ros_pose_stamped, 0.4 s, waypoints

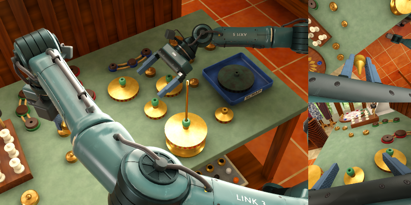R 604 -123 93, 42 81 -41, 88 -48 -3, 110. L 592 224 295, -1 0 -100, -99 -11 1, 27. Base. Camera 195 504 891, 35 -54 -77, -87 -49 -5
right_pose: {position: {x: 0.6039, y: -0.1226, z: 0.0929}, orientation: {x: -0.726, y: -0.423, z: -0.459, w: 0.289}}
right_gripper: {position: 0.1098}
left_pose: {position: {x: 0.5921, y: 0.2240, z: 0.2953}, orientation: {x: 0.745, y: -0.667, z: -0.003, w: 0.002}}
left_gripper: {position: 0.0270}
base: {forward: 0.0000, left: 0.0000, turn_left: 0.000}

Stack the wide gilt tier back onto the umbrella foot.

right_pose: {position: {x: 0.6990, y: -0.1325, z: 0.0737}, orientation: {x: -0.809, y: -0.306, z: -0.468, w: 0.179}}
left_pose: {position: {x: 0.5922, y: 0.2238, z: 0.2955}, orientation: {x: 0.745, y: -0.667, z: -0.003, w: 0.003}}
left_gripper: {position: 0.0000}
base: {forward: 0.0000, left: -0.0001, turn_left: 0.000}
